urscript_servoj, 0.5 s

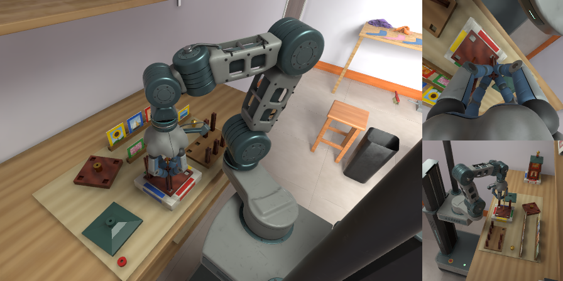R joints 26 -80 -20 131 0 69 -39, 340 107 157, 0 0 -100, -6 100 0, 9, tips 0 -12 157, 15 0 157, 0 16 157, -14 0 157. Torso joints 575. Base. Camera 31 381 655, 40 -61 -68, -80 -60 8
servoj([0.4596, -1.4006, -0.3555, 2.2848, -0.0024, 1.2125, -0.6872])
rq_move(240)
set_thumb([0.000, -0.012, 0.157])
set_index([0.015, 0.000, 0.157])
set_middle([0.000, 0.016, 0.157])
set_ring([-0.014, 0.000, 0.157])
set_torso([0.575])
set_base([0.000, 0.000, 0.0000])

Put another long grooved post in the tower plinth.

servoj([0.4673, -1.4008, -0.3587, 2.2981, -0.0009, 1.2017, -0.6960])
rq_move(255)
set_thumb([0.000, 0.006, 0.147])
set_index([-0.013, 0.001, 0.139])
set_middle([0.002, -0.014, 0.138])
set_ring([0.013, 0.001, 0.139])
set_base([0.000, 0.000, 0.0003])
